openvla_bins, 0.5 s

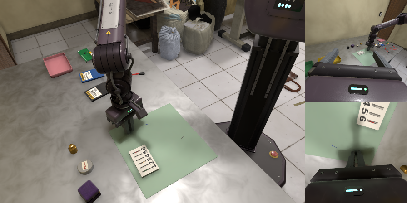R -80 92 778, 5 71 71, -68 54 -49, 8. L 337 41 360, -96 7 26, 13 -72 68, 110. Camera 624, -5 -71 -71

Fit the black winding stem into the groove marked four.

133 120 135 124 80 81 21 128 128 128 128 128 128 255
